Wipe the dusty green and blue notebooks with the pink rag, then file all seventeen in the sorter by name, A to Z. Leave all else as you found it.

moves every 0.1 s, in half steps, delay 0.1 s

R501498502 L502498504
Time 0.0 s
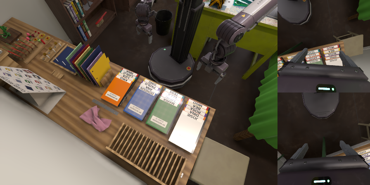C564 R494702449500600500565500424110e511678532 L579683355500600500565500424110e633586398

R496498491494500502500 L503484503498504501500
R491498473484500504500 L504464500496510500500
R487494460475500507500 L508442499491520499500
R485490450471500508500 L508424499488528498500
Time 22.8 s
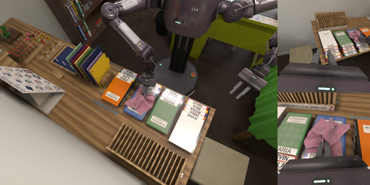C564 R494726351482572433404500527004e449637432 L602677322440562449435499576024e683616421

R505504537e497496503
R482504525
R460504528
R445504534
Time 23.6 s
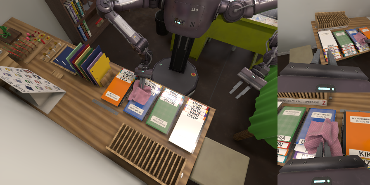C564 R486726363482573434404500527004e441636446 L602677322440562449435499576024e683617421

R459504439e506504482
R450504417
R444504409
R445504411
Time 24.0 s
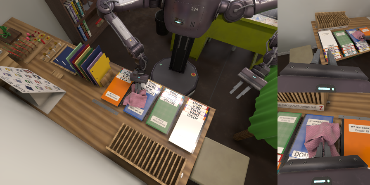C564 R476726348482573434404500527004e443637442 L602677322440562449435499576024e683616421

R445502411
R445502412e527504451
R457502429
R471502452
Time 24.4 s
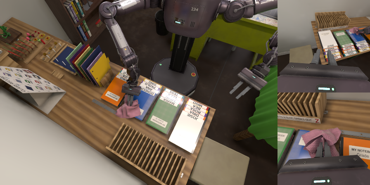C564 R465726328482573434404500527004e448638433 L602678322440562449435499576024e683616421

R496502469
R523500477
R549498473
R569500464
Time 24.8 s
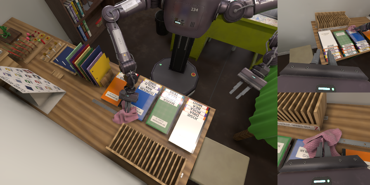C564 R466726321481573434404500527004e452640427 L602677322440562449435499576024e683616421

R578502458
R574500460
R559500470
R539500485
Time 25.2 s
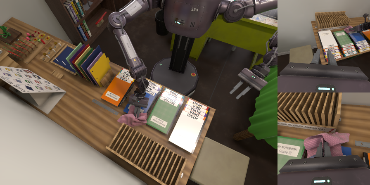C564 R482726312481573434404500527004e462642417 L603678322440562449435499576024e683616421

R526500511e511498489
R527500538e495490504
R535500568
R547502589
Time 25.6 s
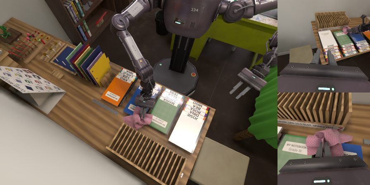C564 R489726315481573434404500527004e461641418 L602678322440562449435499576024e683617421

R552504595
R550504596
R550504598
R551504594e499500498
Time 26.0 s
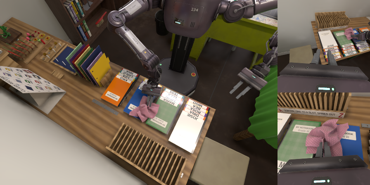C564 R501726335482572434404500527004e457641422 L602677322440562449435499576024e683617421

R541504576
R526504556
R503504538
R481504526
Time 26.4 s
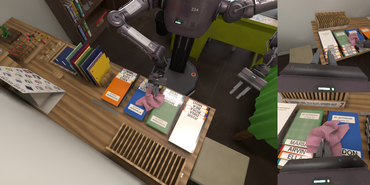C564 R509726349482572434404500527004e457641422 L603678322440562449435499576024e683617421

R458504529
R445504534
R450504530
R466502521
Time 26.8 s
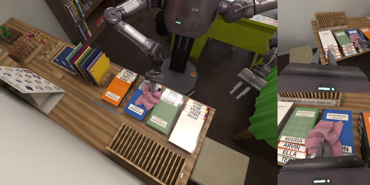C564 R500726355482573434404500527004e449639431 L602677322440562449435499576024e683617421

R481490512
R497478503
R521474489500494500500
R544478477500490500500
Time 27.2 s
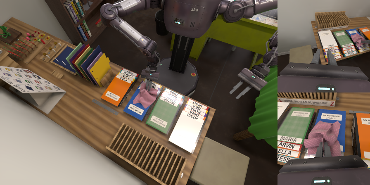C564 R498724357482573434404500527004e448638433 L602678322440562449435499576024e683617421

R560488468500486500500e535490455
R570494461500484500500
R576498459500482500500
R576498459499482498500
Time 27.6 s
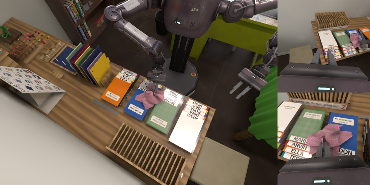C564 R512721348489573433401499516004e458637421 L602678322440562449435499576024e683617421

R574498460497482499500
R570496461498484501500
R557498471500486500500
R538498482499490498500
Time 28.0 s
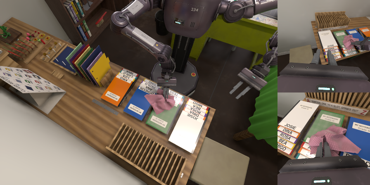C564 R528721339497573432400499503004e466639413 L602677322440562449435499576024e683617421

R517498493
hold
R499498503
hold
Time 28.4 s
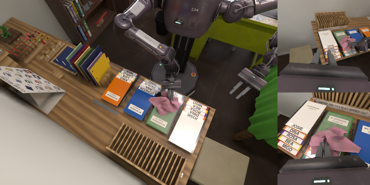C564 R532721337500573432400500500004e467639413 L602677322440562449435499576024e683617421

R499500503
R499508503
R499518503
R499524503e507506495
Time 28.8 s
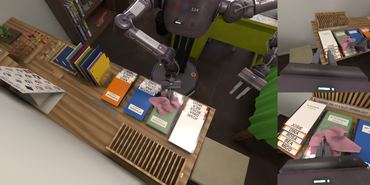C564 R532723337500573432400500500004e468640412 L602677322440562449435499576024e683617421

R497522499
R488512483
R478504464
R463504438
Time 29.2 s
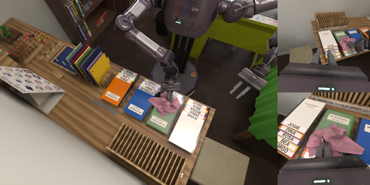C564 R530726332500573431400500500004e468641412 L603677322440562449435499576024e683616421

R451504416
R447504407
R446504408
R440504406501500502500
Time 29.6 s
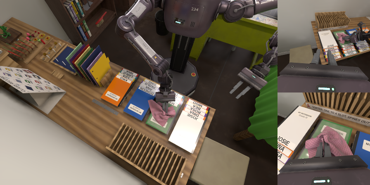C564 R519726313500573432400500500004e471642410 L602677322440562449435499576024e683616421

R449504411
R458502431
R471502453
R494500470
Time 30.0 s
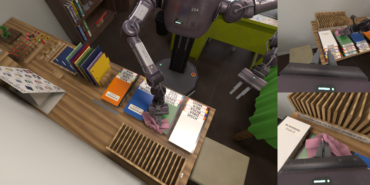C564 R510726297500573432400500500004e478645406 L602678322440562449435499576024e683616421

R516500482
R540500481
R553500475
R546500480
